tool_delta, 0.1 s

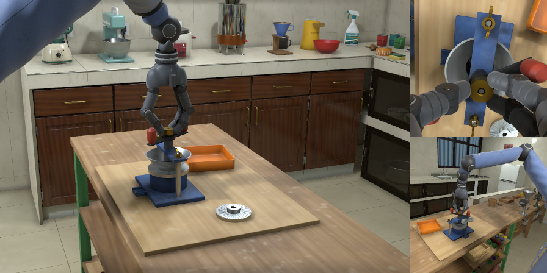R -96 417 1386, 0 100 1, 90 -1 44, 18, tips 0 -20 174, 15 19 176, -15 21 176. Base. Camera 616, 1 30 95, 100 -2 0

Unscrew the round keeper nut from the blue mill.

R500501500500500486485t500519493i500487496m500486496 B500500500
